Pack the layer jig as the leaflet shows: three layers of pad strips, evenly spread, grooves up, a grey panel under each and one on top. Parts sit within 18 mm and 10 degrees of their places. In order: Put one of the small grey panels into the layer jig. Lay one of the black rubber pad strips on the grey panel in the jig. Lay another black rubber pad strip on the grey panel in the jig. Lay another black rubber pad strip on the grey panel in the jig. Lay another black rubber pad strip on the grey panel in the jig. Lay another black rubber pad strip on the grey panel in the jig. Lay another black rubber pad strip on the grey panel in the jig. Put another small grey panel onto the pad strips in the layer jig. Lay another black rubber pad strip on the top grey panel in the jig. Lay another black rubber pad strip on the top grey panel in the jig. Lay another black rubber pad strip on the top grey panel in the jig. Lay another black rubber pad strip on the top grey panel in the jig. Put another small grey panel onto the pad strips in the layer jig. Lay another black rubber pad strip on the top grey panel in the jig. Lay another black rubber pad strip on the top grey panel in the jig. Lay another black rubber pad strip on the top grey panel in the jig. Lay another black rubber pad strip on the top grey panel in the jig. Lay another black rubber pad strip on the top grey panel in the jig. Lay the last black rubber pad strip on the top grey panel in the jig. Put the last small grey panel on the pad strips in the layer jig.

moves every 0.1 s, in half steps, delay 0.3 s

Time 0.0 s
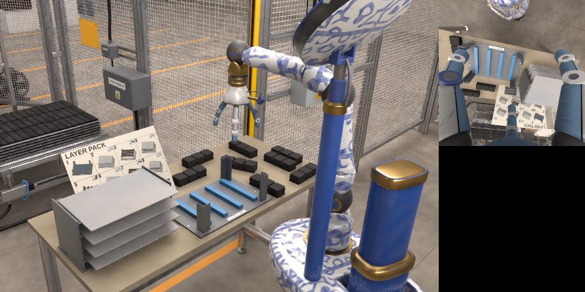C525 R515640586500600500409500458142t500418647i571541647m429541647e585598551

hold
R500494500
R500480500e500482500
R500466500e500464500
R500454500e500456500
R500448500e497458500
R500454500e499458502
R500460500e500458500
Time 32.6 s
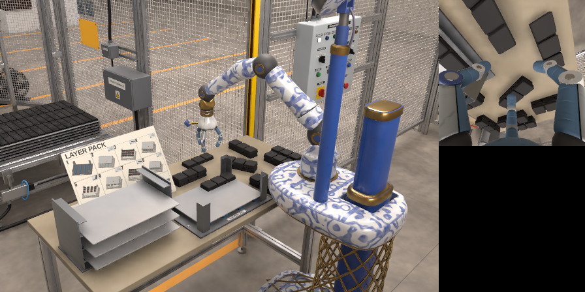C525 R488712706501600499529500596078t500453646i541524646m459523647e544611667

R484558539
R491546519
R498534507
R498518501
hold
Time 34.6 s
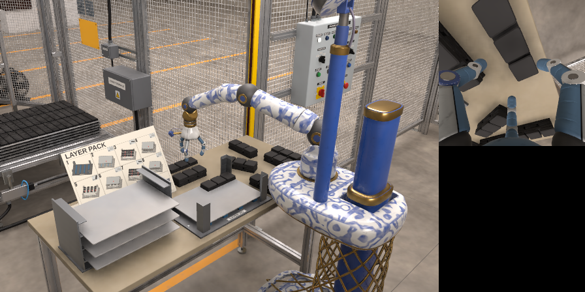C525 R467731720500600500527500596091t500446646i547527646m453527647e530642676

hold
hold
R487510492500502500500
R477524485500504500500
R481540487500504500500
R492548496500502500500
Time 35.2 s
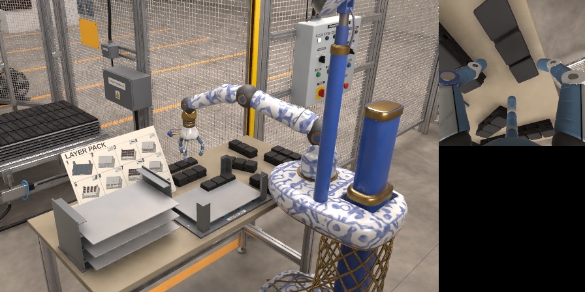C525 R466732720499600500527500596092t500446646i547527646m453527647e530643676

R497544500
R498532501
R500516500
hold
hold
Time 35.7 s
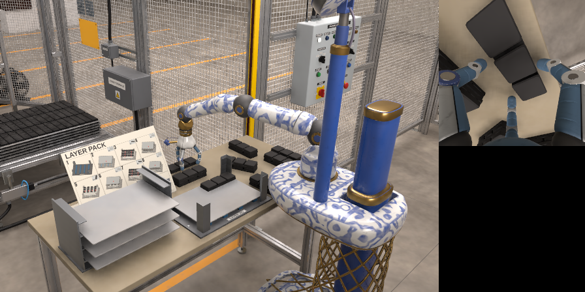C525 R463742718500600500529500596092t500446646i547527646m453527647e527654675

hold
R500500500
Rt500506500i495497500m505497500
Rt500512500i490494500m510494500
Rt500512500i489494500m510494500
Rt500512500i501501500m510494500
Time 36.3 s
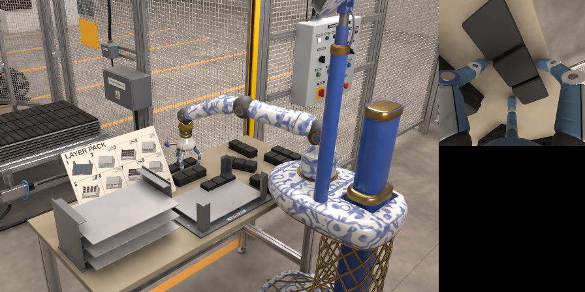C525 R463744718500600500529500596091t500446646i547527646m453527647e527655675

Rt500504500i499500500m504498500
Rt500503499i491495498m506497498
Rt500505498i481489496m510495497
Rt500510497i479487495m515494496
R500486500
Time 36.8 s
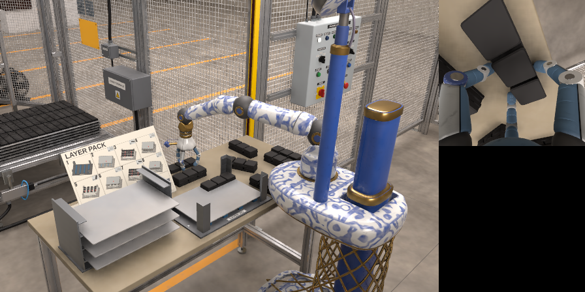C525 R463744718500600500529500596069t500461647i541524647m464520647e527655675

R502466499t500513498i479488495m516496497
R509450486i480487495m513499498
R521444465i481487495m511501498
R536446441i482485495m511502498
R548450417t500509497
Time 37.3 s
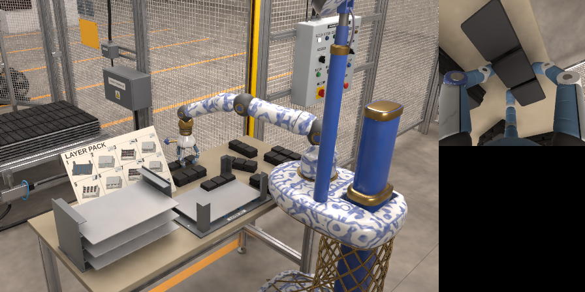C525 R463739717500600500529500596059t500464646i537523646m470514645e528652675

R549452402
R546454397i480488495m511495497
R539454394e534420445
R531454390
R521454387
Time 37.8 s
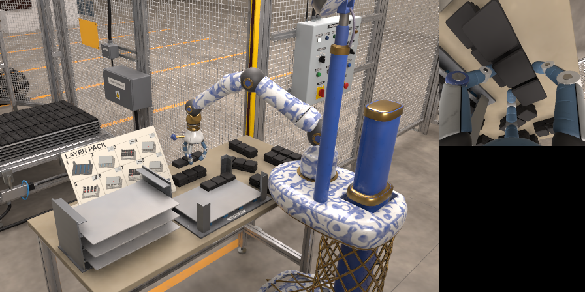C525 R474726697499600501529500596059t500465646i538522647m471516645e533622664

R514456388
R506456386m512499497
R496456386
R491460393
R486466403
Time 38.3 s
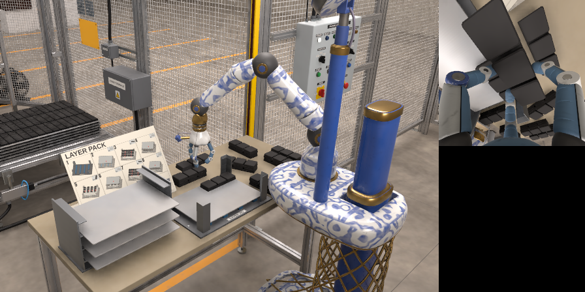C525 R481714667499600501530500596058t500465645i538523647m471512645e542604648

R486480421
R487500438
R489530458i481487495m512500497
R495558479
R497574492
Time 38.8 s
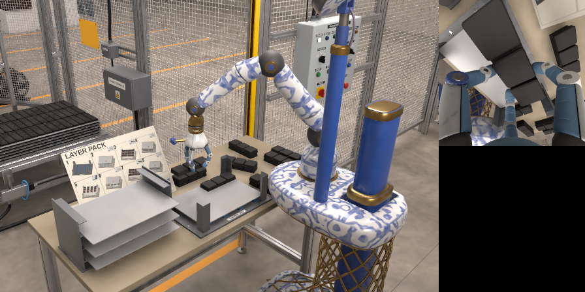C525 R478705641500600500530500596058t500465645i538523647m471513645e546598634

R500574497
R502562499
R501544502m512501497
R501524502
R500508500
